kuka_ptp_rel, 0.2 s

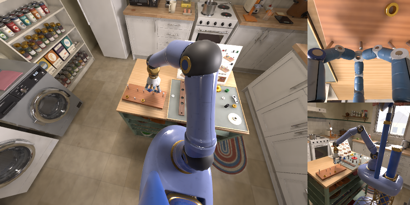R joints -23 31 11 102 -8 48 -17, 455 244 96, 0 -1 -100, 57 82 -1, 16, tips 0 -16 132, 14 8 132, -13 8 132. Torso joints 585. Base. Camera 6 164 712, 49 9 -87, 18 -98 0

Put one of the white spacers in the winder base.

PTP_REL {A1 -0.64, A2 1.56, A3 -0.15, A4 -0.70, A5 -0.39, A6 -0.79, A7 0.70}
GRIP(0.8)
